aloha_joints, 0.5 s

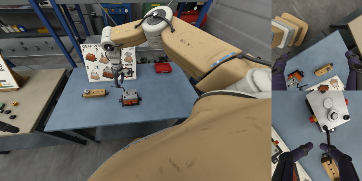R joints 100 9 -121 62 -68 22 22, 488 -203 125, -1 0 -100, -52 85 0, 14, tips 0 -16 146, 0 14 146. L joints 137 23 -122 97 -74 40 7, 398 236 331, 1 0 -100, 87 50 1, 126, tips 0 75 146, 0 -74 147. Torso joints 597. Base. Head -35 52. Camera 79 -43 599, 50 -35 -79, -58 -82 0
[2.398, 0.396, -2.137, 1.687, -1.293, 0.706, 0.123, 1.00, 0.000, 0.075, 0.146, 0.000, -0.074, 0.147, 1.748, 0.164, -2.112, 1.075, -1.189, 0.388, 0.389, 0.11, 0.000, -0.016, 0.146, 0.000, 0.014, 0.146, 0.597, 0.000, 0.000, 0.000, -0.617, 0.911]

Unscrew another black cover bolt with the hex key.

[2.396, 0.397, -2.137, 1.687, -1.292, 0.704, 0.124, 1.00, 0.000, 0.075, 0.146, 0.000, -0.074, 0.147, 1.755, 0.191, -2.010, 1.358, -1.207, 0.252, 0.585, 0.13, 0.000, -0.016, 0.146, 0.000, 0.016, 0.147, 0.598, 0.000, 0.000, 0.000, -0.618, 0.911]
